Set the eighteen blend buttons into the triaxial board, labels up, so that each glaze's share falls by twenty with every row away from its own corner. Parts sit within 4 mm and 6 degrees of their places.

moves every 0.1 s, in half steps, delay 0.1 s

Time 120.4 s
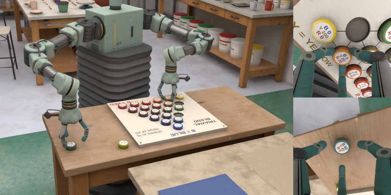C524 R432700581501600500536499593079t500453647i541524647m459523646e387627633 L539703700500600500542500409040t500528646i523486645m475486645e585639754

L499498503
hold
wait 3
R503496505 L502498504
hold
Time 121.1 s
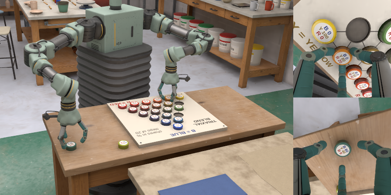C524 R432700580500600500536500593079t500453647i541524647m459523646e387627633 L539703701500600500542499409040t500528646i523486645m475486645e585639754

R503496505
hold
hold
R500514504t500507500i494497500m506497500 Lt500492497i491506497m510507496
R500530504t500512500i490494500m510494500 Lt500499500i498501500m502501500
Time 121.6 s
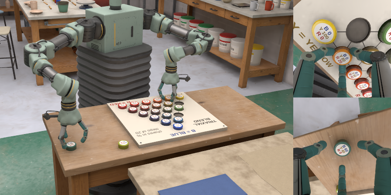C524 R432701581500600500536500593076t500454647i540523647m460523646e387627633 L539703701500600500542499409040t500528646i523486645m475486645e585639754

R500532504t500512500i490494500m510494500 Lt500501500i501500500m499499500
Rt500512500i490494500m510494500 L499496503t500502500i502499500m498499500
Rt500510500i490494500m510494500 L499488503t500503500i503498500m497498500
Rt500504499i494497499m505497499 L500476504t500506500i506497500m495497500
